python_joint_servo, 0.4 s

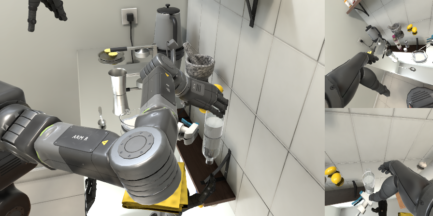R joints 30 106 -13 126 61 -74 119, 434 -474 151, 52 13 -84, 32 -95 6, 85, tips 15 -4 124, 21 97 126, 4 97 125, -12 98 122, -28 98 106. L joints 153 15 -81 97 112 -101 86, 301 -23 361, 0 0 -100, -100 0 0, 96, tips 15 12 123, 21 -106 124, 4 -106 125, -13 -107 122, -28 -104 102. Torso joints 238. Camera -260 -733 622, 72 42 -55, 50 -86 0
right.servo_j([0.520, 1.849, -0.235, 2.195, 1.058, -1.294, 2.077])
right.gripper.move(0.085)
right.move_thumb(0.015, -0.004, 0.124)
right.move_index(0.021, 0.097, 0.126)
right.move_middle(0.004, 0.097, 0.125)
right.move_ring(-0.012, 0.098, 0.122)
right.move_little(-0.028, 0.098, 0.106)
left.servo_j([2.670, 0.256, -1.410, 1.686, 1.955, -1.770, 1.498])
left.gripper.move(0.096)
left.move_thumb(0.015, 0.012, 0.123)
left.move_index(0.021, -0.106, 0.124)
left.move_middle(0.004, -0.106, 0.125)
left.move_ring(-0.013, -0.107, 0.122)
left.move_little(-0.028, -0.104, 0.102)
torso.move(0.238)

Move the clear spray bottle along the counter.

right.servo_j([0.060, 1.773, 0.125, 2.158, 0.881, -1.447, 2.465])
right.gripper.move(0.086)
left.servo_j([2.668, 0.258, -1.410, 1.690, 1.955, -1.769, 1.499])
